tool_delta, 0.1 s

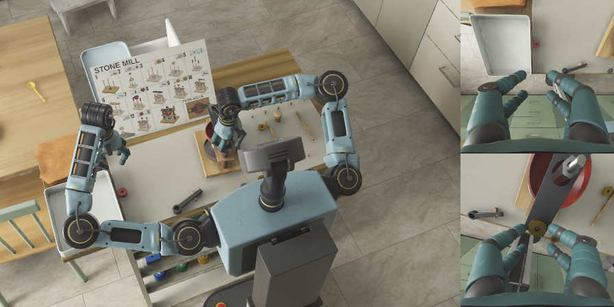R 2 1454 998, 0 100 0, 77 0 64, 32, tips 19 -24 131, 19 24 131, -19 24 131, -19 -24 131. L -347 1349 868, 1 100 0, 93 -1 37, 31, tips 19 23 131, 19 -24 131, -19 -24 131, -19 24 131. Base. Camera 1649, 0 83 55, 100 -1 0

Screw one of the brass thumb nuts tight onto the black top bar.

R504511500500500427500t499500500i500500500m500500500r500500500 L500500500500500500501t500500500i500500500m500500500r500500500 B500500500
